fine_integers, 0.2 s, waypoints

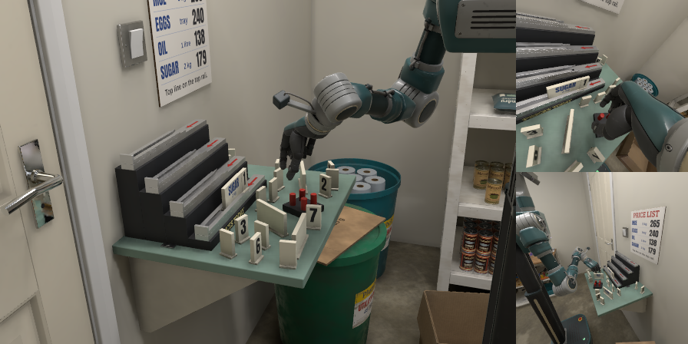R 387 -42 924, 26 8 -96, 52 -85 7, 21, tips 15 22 124, 15 72 125, 7 43 74, -10 40 66, -22 39 59. Base. Camera 128 951 1331, 29 -88 -37, -95 -30 -4
38674,-4249,92386,-29861,-8517,-4237,2069,1513,2189,12414,1475,7173,12501,659,4343,7396,-1015,4021,6599,-2164,3880,5948,0,0,0

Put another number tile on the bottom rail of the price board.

37841,-3803,92052,-30112,-7445,-4594,2050,1516,2198,12415,1461,7133,12499,654,4420,7379,-1019,4030,6608,-2142,3872,5953,-10,-2,2
